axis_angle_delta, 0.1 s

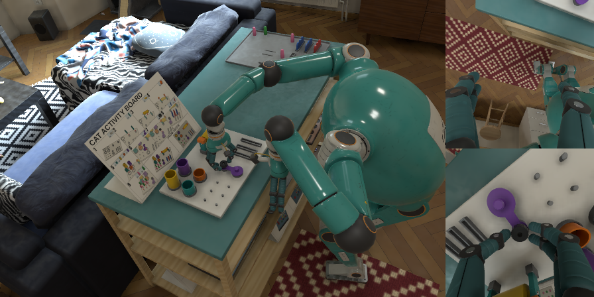R 502 194 853, -1 0 -100, 69 72 -1, 29, tips 0 -23 145, 12 23 146, -12 22 147. L 241 378 1008, 0 0 -100, 0 -100 0, 126, tips 0 75 145, 12 -74 147, -12 -74 147. Base. Camera 75 1052 1923, 30 -62 -72, -94 -29 -14

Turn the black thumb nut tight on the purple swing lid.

right position: 0.1 0.0 0.0; rotation: 0.00 0.00 1.00 26.5; thumb: 0.0 0.1 0.0; index: 0.0 0.0 0.0; middle: 0.0 0.0 0.0
left position: 0.0 0.0 0.0; rotation: 0.01 1.00 -0.08 0.1
base: 0.0 0.0 0.0
